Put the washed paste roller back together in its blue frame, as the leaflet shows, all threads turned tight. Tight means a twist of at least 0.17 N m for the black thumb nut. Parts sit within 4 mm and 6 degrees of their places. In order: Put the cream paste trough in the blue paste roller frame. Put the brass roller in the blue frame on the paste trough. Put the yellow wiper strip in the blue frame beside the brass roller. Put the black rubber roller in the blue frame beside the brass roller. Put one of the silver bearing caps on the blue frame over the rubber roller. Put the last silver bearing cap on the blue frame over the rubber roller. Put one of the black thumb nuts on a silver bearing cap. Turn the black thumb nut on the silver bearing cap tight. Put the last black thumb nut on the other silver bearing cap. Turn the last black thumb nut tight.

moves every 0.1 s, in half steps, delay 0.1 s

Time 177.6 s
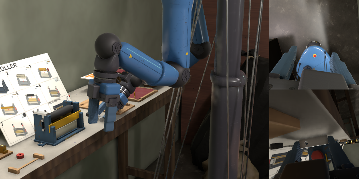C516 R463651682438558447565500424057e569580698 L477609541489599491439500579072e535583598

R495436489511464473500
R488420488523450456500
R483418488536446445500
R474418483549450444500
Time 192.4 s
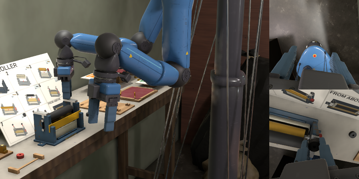C516 R433624663501600500514500599023e508574689 L477609541489599491439500579072e535583598

R498502501501616502500
R498502501500618500500
R498502501500618500500
R498502501501618502500
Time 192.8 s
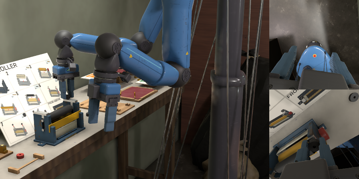C516 R433624663501600500586499552023e508574690 L477609541489599491439500579072e535583598

R498502501501616502500
R498502501500616500500
R498502501500618500500
R498502501501614502500
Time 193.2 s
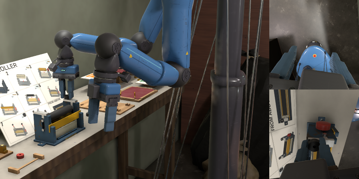C516 R433624663501600500594499467023e508574690 L477609541489599491439500579072e535583598

R498502501501598502500
R498502501500576500500
R498502501500542500500
R500502500501514502500
